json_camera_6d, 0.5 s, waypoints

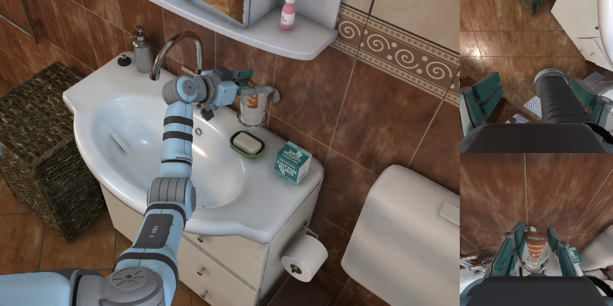R 56 -173 1184, 71 -18 68, 64 57 -52, 42. L -624 6 1146, -3 63 78, 99 -7 9, 120. Camera 1069, 2 -63 -78
{"right": {"position": [0.056, -0.173, 1.184], "rotation": [0.297, -0.801, -0.520, 0.636, 0.572, -0.518], "gripper": 0.042}, "left": {"position": [-0.624, 0.006, 1.146], "rotation": [-0.113, -0.775, 0.621, 0.993, -0.072, 0.090], "gripper": 0.120}}

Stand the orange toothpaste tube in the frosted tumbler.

{"right": {"position": [0.058, -0.159, 1.205], "rotation": [0.326, -0.809, -0.489, 0.645, 0.569, -0.510], "gripper": 0.033}, "left": {"position": [-0.624, 0.006, 1.145], "rotation": [-0.113, -0.775, 0.621, 0.993, -0.072, 0.090], "gripper": 0.120}}
